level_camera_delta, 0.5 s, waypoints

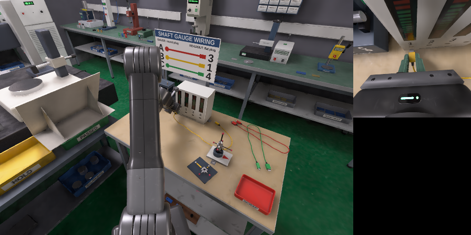R -3 626 814, 32 81 48, 83 0 -55, 17. Base. Camera 681, 0 64 77, 100 0 0

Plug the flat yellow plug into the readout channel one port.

R507500509500500500483 B500500500
